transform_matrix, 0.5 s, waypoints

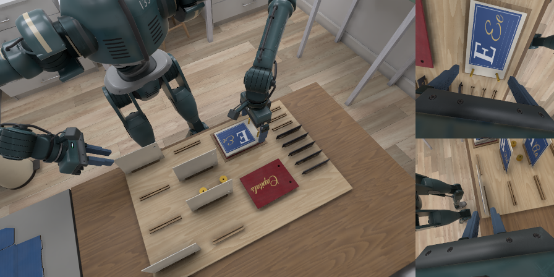R 329 -258 133, 15 55 -82, 98 -18 6, 26. L 473 182 59, 3 1 -100, -97 22 -3, 110. Base. Camera 750 -141 700, -45 23 -86, 58 81 -8
right matrix: 0.121 0.981 0.150 0.329 0.814 -0.184 0.551 -0.258 0.568 0.055 -0.821 0.133; gripper: 0.026
left matrix: -0.223 -0.974 0.029 0.473 -0.975 0.224 0.011 0.182 -0.017 -0.025 -1.000 0.059; gripper: 0.110
base: 0.000 0.000 0.000

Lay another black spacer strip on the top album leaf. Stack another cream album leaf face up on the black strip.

right matrix: 0.121 0.981 0.150 0.328 0.814 -0.184 0.550 -0.258 0.568 0.056 -0.821 0.133
left matrix: -0.662 -0.671 0.334 0.503 -0.683 0.723 0.098 0.229 -0.307 -0.163 -0.938 0.079
